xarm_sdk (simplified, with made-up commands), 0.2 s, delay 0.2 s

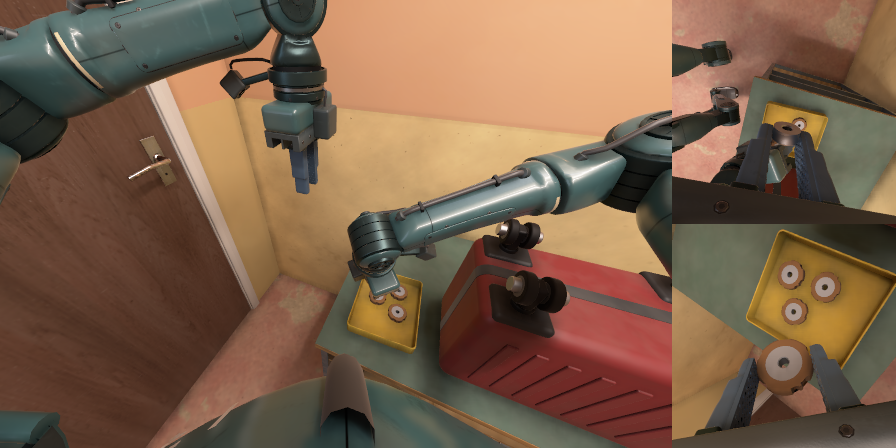R 414 -71 190, 41 -15 -90, -88 -34 -34, 47. L 434 61 408, 1 1 -100, 95 -31 0, 22. Base. Head 2 41. Camera 114 3 591, 76 3 -65, 3 -100 0
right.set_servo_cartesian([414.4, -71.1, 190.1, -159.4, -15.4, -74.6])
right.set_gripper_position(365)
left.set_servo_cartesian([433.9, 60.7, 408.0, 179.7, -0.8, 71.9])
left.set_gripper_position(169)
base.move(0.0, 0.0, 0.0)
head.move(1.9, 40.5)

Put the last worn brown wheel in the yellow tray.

right.set_servo_cartesian([414.6, -79.8, 94.0, -173.5, -30.0, -60.0])
right.set_gripper_position(289)
left.set_servo_cartesian([433.9, 60.6, 408.0, 179.7, -0.7, 71.9])
left.set_gripper_position(3)
base.move(-0.1, -0.2, 0.0)
